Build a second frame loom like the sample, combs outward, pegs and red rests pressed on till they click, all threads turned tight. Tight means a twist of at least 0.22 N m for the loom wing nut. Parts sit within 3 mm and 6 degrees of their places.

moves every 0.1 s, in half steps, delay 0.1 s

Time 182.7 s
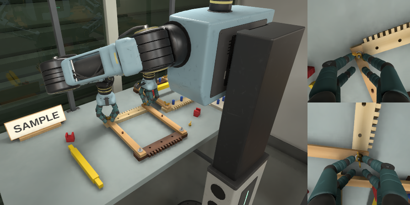C530 R496648509500600499431500572014t519485631i519515631m481516631r481485631e569572522 L449647469500600500593500537015t517516631i519484631m481485631r481515631e436564398

R508492488501574499500 L513508507500434500500i500505498
R510494480500618500500t500499500i500501500 L509512502t499499499i500503498
R512496475500642500500t499500500i500499500 L504512498500492500500t501499500i500502499
R507498474500648500500t499501499i500498499e509532484 Lt502500501i500501500
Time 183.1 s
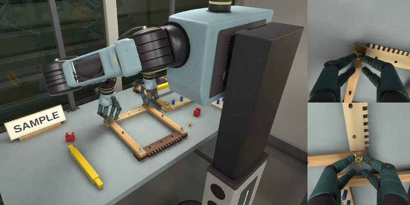C530 R497647508500600500458500591017t519484632i519517632m481516631r481485631e570573522 L451648470500600500566500575009t514514630i519489630m481485631r481515631e436566400

R500500476500650500500e503536479 L501508499
R495500476500650500500 Lt502500501i500500501
R488500478500652500500
R484500482500652500500 Lt502501501i500499500
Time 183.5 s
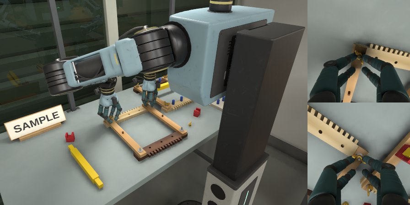C530 R497647504500600500543500590016t518484631i519517631m481516631r481485631e571579519 L452648470500600500565500576010t516514630i519488630m481485631r481515631e437566400

R481500485500650500500
R478500491500650500500i500497500 Lt502501501i500499500
R476500497500650500500 Lt502502501i500499500
R477500501500640500500i500496499 Lt502502501i500498501m500501501
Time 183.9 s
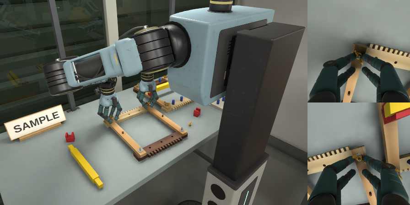C530 R494647501500600500597500524017t518484631i519517632m481516631r481485631e569584514 L452648470500600500565500576011t517514631i519487630m481484631r481515631e437566400

R482500502500622500500t502502500
R485500505500604500500t502502499i500495498e489522474
R486500506499594501500 Lt501502501i500499500
R489500506499580501500t502503499i500494498
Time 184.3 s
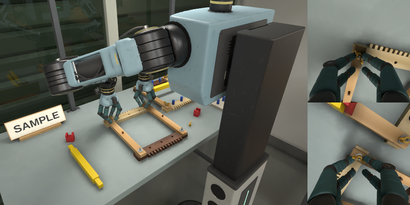C530 R491647502500600500588500452018t517483632i519518632m481516631r481485631e566587510 L452648470500600500565500576013t519514631i519485631m481484631r481515631e437566400

R493500505500562500500 Lt500503501
R494500503500544500500t503503499i500493498
R494500503500536500500t503504499
R494500503500534500500i500492498 Lt500503500
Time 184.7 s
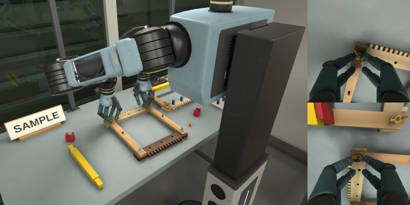C530 R489647503500600500561500421019t517483631i519518632m481516631r481485631e565590507 L452648470500600500565500576014t519515631i519485631m481485631r481515631e437566400

R501500499500496500500 L500500500
Rt504505499i500491497 Lt499503500
Rt504505498i500491497 Lt499499500
Rt503505498i500491497
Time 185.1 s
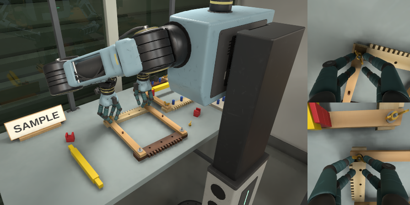C530 R489647503501600500560500420018t518483632i519517632m481516631r481485631e565589507 L452648470500600500565500576017t519517631i519485631m481485631r481515631e437566400

Ri500490497 Lt500498500
R501500499500496500500t502505498i500490496 L501500499500494500500
R504498496501462501500 L504496504500462500500
R507498490500428503500t502499499i500496497m500506500r500494500 L507494507501428501500t500506500i500494500m500494500r500506500
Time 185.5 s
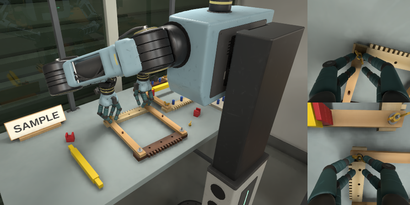C530 R489647503501600500562499422017t519484631i519517632m481516631r481485631e566589507 L452648470500600500565500576015t519516631i519485631m481485632r481515631e437566400

R508498491500424503500t501497499i500498497r500493500 L507492510501424501500i500493500m500493500r500507500
R508496494499442501500t501496499i500500498 L507492507501440501500
R507484495500468500500t499496500i500502499 L504482504500468500500
R504470498t498497501i500506502 L506470500500484500500t500495500i500505500m500505499r500495500
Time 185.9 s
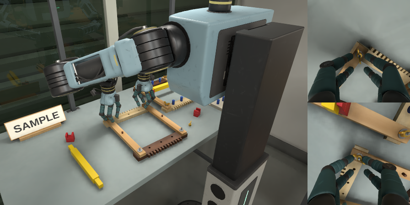C530 R490647502500600500587500451017t521482630i519515629m481521631r481479631e567587510 L452647471500600500532500595026t519521631i519479631m481479632r481521631e437567400

R503458500t498498501i500506502 L517460496500490500500i500505500
R504452501t498503501i500499502m500494500r500506500 L538456494500484500500t500495500i500505500
R512444508t499504500i500497501 L574460487500470500500t500497499i500504499m500505499r500495499
R525440520t500505500 L610468481500454500500t500493497i500511496m500512496r500489496
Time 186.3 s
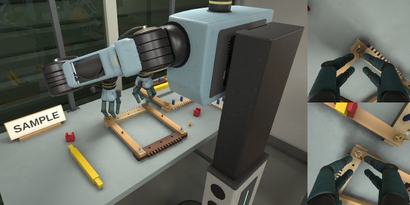C530 R491640502500600500590500457022t519480631i519519631m481519631r481480632e567585512 L456640471500600501520500598017t519516631i519483631m481484631r481517631e436566400

R550452546t500504499i500496499m500494498r500506498 L639476475500436500500t500499500i500501500m500501500r500499500
R577474570t500509497i500488496m500487495r500513495e574490532 L656480472499422499500t500502501m500498501r500502501
R599490593t500501500i500499500m500501500r500501500e598488533 L664482472499414499500m500495502
R614498607i500502501m500504501r500497501 L666484470499414499500
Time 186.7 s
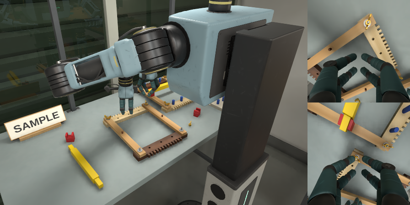C530 R497633508499600500590501456011t519486630i519513630m481512630r481487630e574583516 L475636468499600501489499599011t519514630i519487630m481488630r481513630e438569402

R618500614m500506502 L659486472499420499500
R621502614500498500500 L643486474499430499500
R621500614 L611488480499448499500
R621500614501498499500 L576492485500464500500
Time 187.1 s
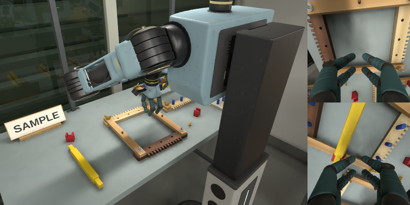C530 R516633527499600500590501457013t519485631i519515631m481515631r481485631e593579521 L502634464499600500445499583015t519516631i519485631m481485631r481515631e446578412

R618498614 L541496491
R618500614
R617498612 L504500496
R618498611
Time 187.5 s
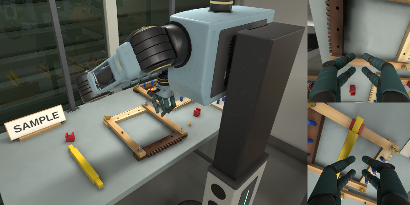C530 R537633547499600500591501458014t519485631i519515631m481515631r481485631e609571522 L512633462499600500432499574015t519516631i519485631m481485631r481515631e452581416

R612498605501498499500
R605500596
R580500576
R555498550
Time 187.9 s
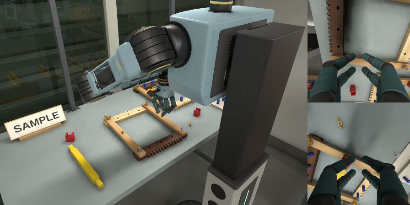C530 R556633566499600499591500458014t519485631i519515631m481515631r481485631e617566522 L512633462499600500432499574015t519516631i519485631m481485631r481515631e452582416

R527498524
R512498508
hold
hold
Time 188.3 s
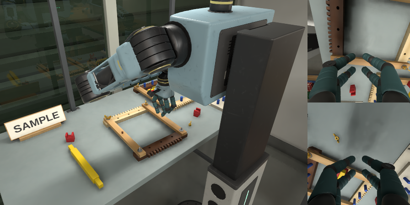C530 R563633573499600500591500458014t519485631i519515631m481515631r481485631e618564522 L512633462499600500433500574015t519516631i519485631m481485631r481515631e452582416

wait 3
R498496496 L498500496
R497496494
hold
L498500496
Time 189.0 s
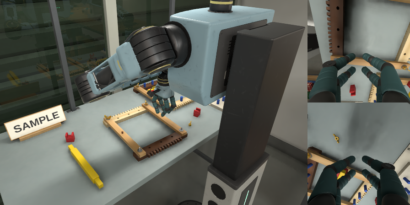C530 R563633573500600500591500458014t519485631i519515631m481515631r481485631e619564522 L512633462499600500433500574015t519516631i519485631m481485631r481515631e451582416

hold
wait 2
B499498502
B497491510
B493479521
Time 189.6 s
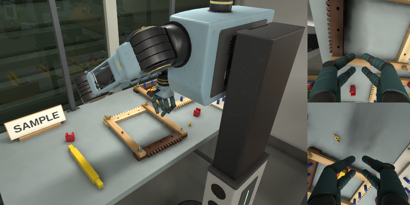C530 R563633573500600500591500458014t519485631i519515631m481515631r481485631e619564522 L512633462499600500432500574015t519516631i519485631m481485631r481515631e452581416

B490467533
B487457543
B485450551
B483445557
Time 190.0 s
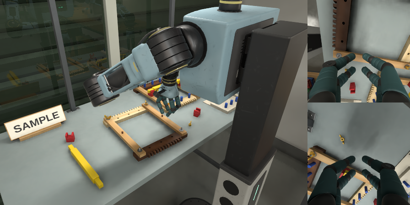C530 R560632577500600500594500466014t519485631i519515631m481515631r481485631e621564532 L519633462500600500426500568015t519516631i519485631m481485631r481515631e463582412

B483442559
B483442559
L499500499 B484446555
B485452550
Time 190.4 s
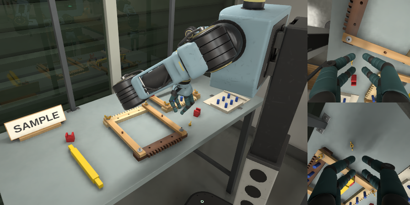C530 R555633587500600500598500483014t519485631i519515631m481515631r481485631e622564552 L534633467499600500416499554015t519516631i519485631m481485631r481515631e487581407

B488460541
B490469532
B494481520
hold
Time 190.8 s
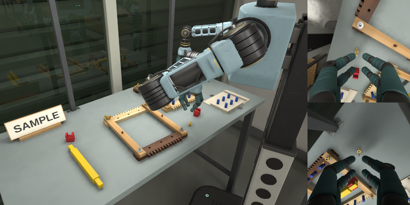C530 R550633593500600500600500495014t519485631i519515631m481515631r481485631e620564566 L544633472499600500410499543015t519516631i519485631m481485631r481515631e504581406

hold
R500498494 B500500500
R503508497 L503510497
R508524500 L507522501
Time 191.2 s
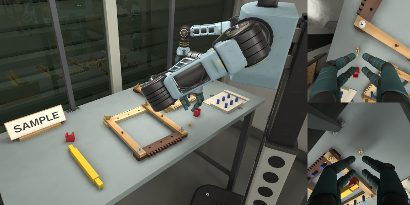C530 R548633593500600500600500497014t519485631i519515631m481515631r481485631e620564568 L544633471500600500409500542015t519516631i519485631m481485631r481515631e506581405

R511546500 L507544501
R510560495500502500500 L503560497503500500500
R507558493 L503560494
R504544493501502499500 L503548494
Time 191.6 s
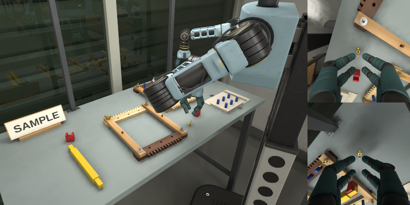C530 R550639594500600500600500496014t519485631i519515631m481515631r481485631e619566567 L545639472499600500409500542015t519516631i519485631m481485631r481515631e508583405

R504524496 L503526497
hold
hold
hold
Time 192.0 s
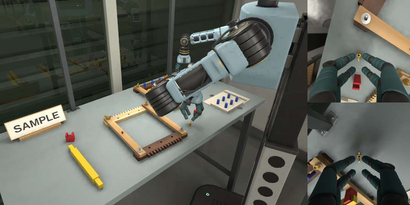C530 R550645593500600500600500496014t519485631i519515631m481515631r481485631e618568567 L545646472500600501409499542015t519516631i519485631m481485631r481515631e509585404

hold
R501506499 L500508497
R501516499 L500518497
R503532500 L501534499499500499500
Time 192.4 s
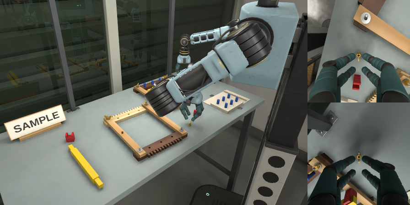C530 R550646593500600500600500496014t519485631i519515631m481515631r481485631e618569567 L545646472500600501409499542015t519516631i519485631m481485631r481515631e509585404

R503544500 L501544499
R503542500 L501544499
R501534499 L501534496
R501518499501500501500 L500518497
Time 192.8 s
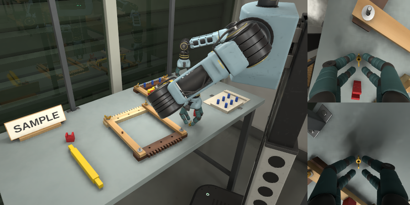C530 R550653594501600500600499495014t519485631i519515631m481515631r481485631e617571565 L545653472500600500409500542015t519516631i519485631m481485631r481515631e511587404

hold
hold
Rt500504500i500496500m500496500r500504500 Lt500495500i500504500m500505500r500495500
hold
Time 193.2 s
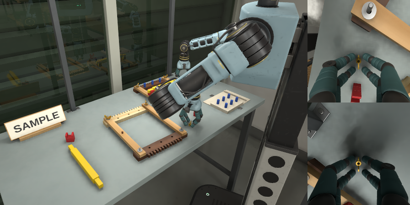C530 R550655594500600500600500496013t519486631i519515631m481514631r481485631e616572565 L545655472500600500409500542013t519515631i519485631m481486631r481514631e511588404

Rt500504500i500495500m500496500r500504500 Lt500495500i500504500m500505500r500495500
Rt500504500i500495500m500496500r500504500 Lt500495500i500504500m500505500r500495500
Rt500504500i500495500m500496500r500504500 Lt500495500i500504500m500505500r500495500
Rt500504500i500495500m500496500r500504500 Lt500495500i500504500m500505500r500495500
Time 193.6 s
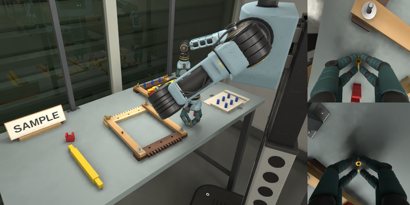C530 R550655594500600500600500496003t519490631i519509631m481510631r481490631e616572565 L545655472500600500409500542003t519509631i519490631m481491631r481509631e511588404

Ri500498500m500496500r500504500 Lt500498500i500502500m500504500r500496500
Rt500499500i500501500m500496500r500504500 Lt500495497i500508496m500508496r500492496
Rt500505498i500491496m500494497r500506497 Lt500490494i500517491m500515491r500484491
Rt500510495i500483492m500487493r500513493 Lt500486492i500523487m500521487r500479487
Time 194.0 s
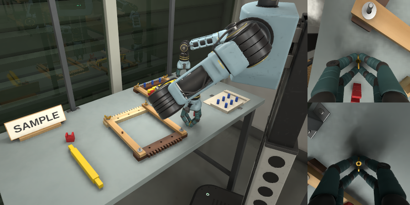C530 R550655594500600500600500496001t519491631i519508631m481506631r481494631e616572565 L545655472500600500409500542000t519506630i519492631m481495630r481505630e511588404

Rt500511495i500483492m500487493r500513493 Li500521488m500518489r500481489
Rm500488493r500512493 Lm500519489r500481489
Li500521489
hold
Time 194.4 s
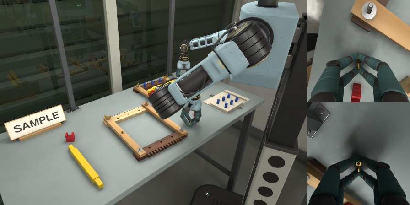C530 R550655594500600500600500496000t519493631i519507631m481505630r481495630e616572565 L545655472500600500409500542000t519506630i519492630m481495630r481505630e511588404

Rm500488494r500512494
hold
hold
R500482497 L500486497
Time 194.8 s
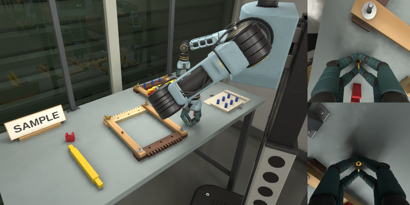C530 R550655594500600500600500496000t519493631i519507631m481504629r481495629e616572565 L545655472500600500409500542000t519506630i519492630m481496630r481504630e511588404

R500464497 L500468497
R501434499 L500440497500498500500
R501412496500498500500 L498420496
R501398493500494500500t500511495i500483491m500487493r500513493 L485416489500488500500
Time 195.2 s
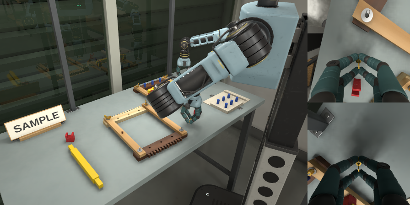C530 R550648594500600501600500496000t519493631i519507631m481505630r481495630e618570566 L545649472500600500409500542000t519506630i519492630m481496630r481505630e510587404

R499400486500488500500t500512494i500481490m500484491r500516491 L465426479500476500500
R497424465500464500500t500514493i500479488m500483490r500517490 L432446462500456500500
R490450440500438500500i500478488m500482490r500518490 L401464445500436500500
R484476404499408499500m500482489 L378476432499420501500
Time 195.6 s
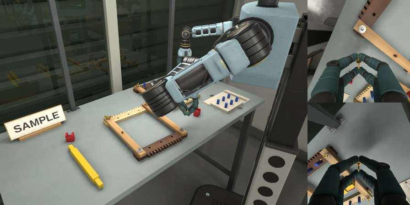C530 R550632589499600501599500513000t519493630i519507631m481505630r481495630e623563568 L536636467500600501402500521000t519506630i519492630m481496630r481505630e506581396

R479490378499388499500r500519489 L369478426499412501500
R477496359499376499500 L372480429499414501500
R475498352500372500500 L383480436500422500500
R475498350500372500500 L409486449500440500500
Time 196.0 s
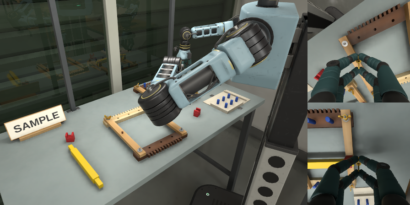C530 R546631571500600501575499566000t519493630i519507631m481505630r481495630e623563568 L516633456500600500403500477000t519506630i519492630m481496630r481505630e505577382

R475500350499372499500 L438490465499458501500
R475500350499372499500 L467494480499478501500
R476500351499374499500
R476500351497374500500
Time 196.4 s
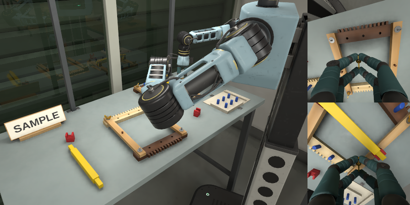C530 R542631545500600501509499600000t519493630i519507631m481505630r481495630e616568567 L506631450500600500411500454000t519506630i519492630m481496630r481505630e506574374

R476498351497374500500
R476498351499372501500
R477498354500374500500
R477498362500376500500
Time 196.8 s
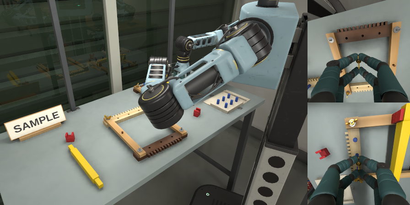C530 R538631520500600501438499579000t519493630i519507631m481505630r481495630e604574563 L506631450500600500411500454000t519506630i519492630m481496630r481505630e506574374

R482498378500384500500
R487498407500408500500
R492498438497434500500 Lt499488494i501521488r500479488
R497500468497464500500
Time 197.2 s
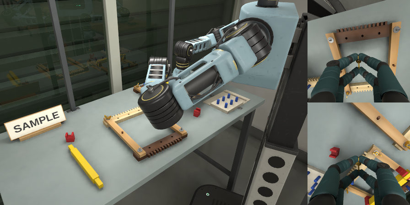C530 R535631500500600501403499526000t519493630i519507631m481505630r481495630e589577556 L505631450500600500411500454000t519506630i519492630m481496630r481505630e506574374

hold
hold
hold
hold
hold
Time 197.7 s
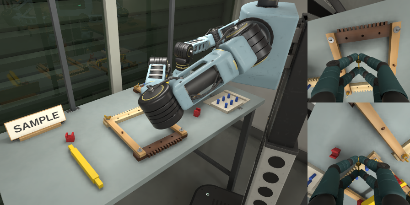C530 R534631498500600500401500515000t519493630i519507631m481505630r481495630e586577554 L506631450500600500411500454000t519506630i519492630m481496630r481505631e506574374

hold
R503500503
L503498503
hold
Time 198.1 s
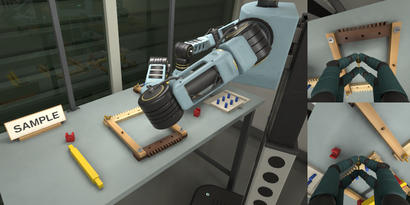C530 R534631498500600500401500515000t519493630i519507631m481505630r481495630e586577554 L506631450500600500411500454000t519506630i519492630m481496630r481505631e506574374

hold
L501500499
hold
hold
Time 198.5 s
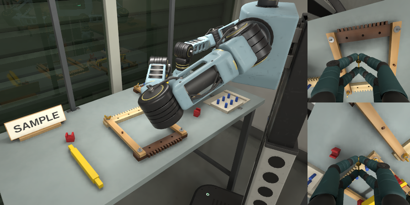C530 R534632498500600500401500515000t519493630i519507631m481505630r481495630e586577555 L506631451500600500411500454000t519506630i519492630m481496630r481505631e506574374

B499502498
B497510493
B495520485
B492532476
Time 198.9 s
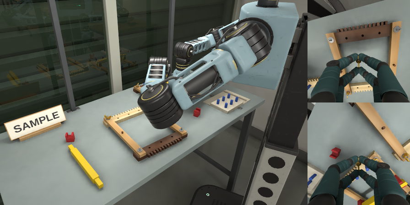C530 R535632498500600500401500516000t519493630i519507631m481505630r481495630e587577553 L506631450500600500411500455000t519506630i519492630m481496630r481505631e505574373

B490541468
B488550462
B487556458
B486561454
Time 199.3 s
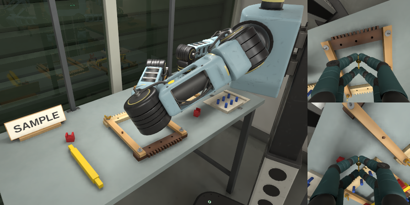C530 R536631487500600500403500525000t519493630i519507631m481505630r481495630e592577538 L503631442500600500407500463000t519506630i519492630m481496630r481505631e496574366

Ri501478487 B485563451
B485564451
B486563452
B486560455
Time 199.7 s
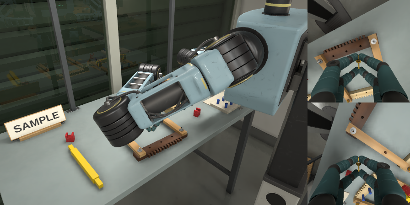C530 R535631468500600500408500539000t519493630i519506631m481505630r481495630e600577507 L496631429500600500403500477000t519506630i519492630m481496630r481505631e475574354

B487555458
B489548464
B491539470
B492529477
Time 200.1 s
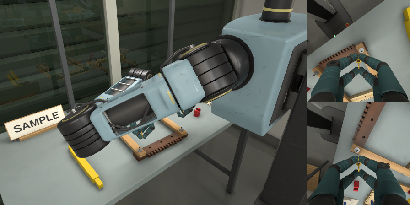C530 R533631455500600500413500549000t519493630i519506631m481505630r481495630e601577490 L489631420500600500401500488000t519506630i519492630m481496630r481505631e463574349

B495518485
B498508494
hold
Ri501478487
